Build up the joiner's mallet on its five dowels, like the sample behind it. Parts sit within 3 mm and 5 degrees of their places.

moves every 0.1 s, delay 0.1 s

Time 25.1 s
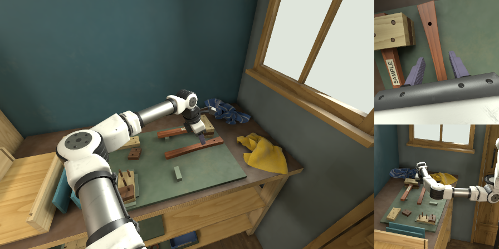C537 R515629391529595511537500407051e439572316

hold
hold
R502506501
R505513502
R507520503
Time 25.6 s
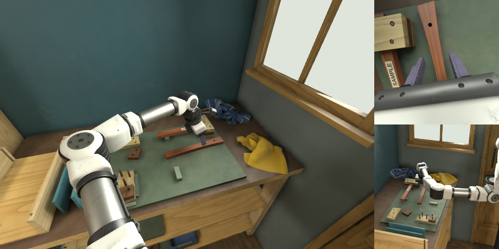C537 R516631392529595512537500407051e439573317

R508523503
R508520503
R506516502
R503508502
R501503501
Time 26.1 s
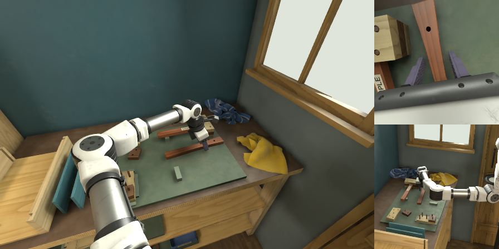C537 R519640393529595511537500407051e442578319

R500500500
hold
R500500500500500500460
R500500500500500500460
R500500500500500500460
hold
R500500500500500500460
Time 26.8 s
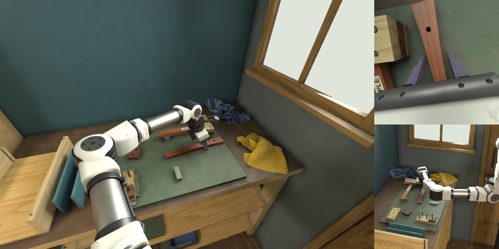C537 R519641393529595512537500407040e442578320

hold
hold
hold
R500490500
R499478500
R498463500500497500500
